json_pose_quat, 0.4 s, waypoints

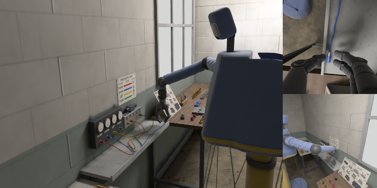R 673 -605 50, 0 0 -100, 100 3 0, 21, tips 0 -23 177, 15 21 178, -15 21 178. Base. Camera -99 1441 841, 42 -88 -24, -91 -42 -4
{"arm": {"position": [0.673, -0.605, 0.050], "rotation": [0.001, -0.695, -0.719, 0.000], "gripper": 0.021, "thumb": [0.000, -0.023, 0.177], "index": [0.015, 0.021, 0.178], "middle": [-0.015, 0.021, 0.178]}, "base": [0.000, 0.000, 0.000]}

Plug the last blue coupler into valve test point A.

{"arm": {"position": [0.676, -0.610, 0.045], "rotation": [-0.004, -0.689, -0.725, 0.000], "index": [0.015, 0.021, 0.179]}, "base": [0.000, 0.000, 0.001]}
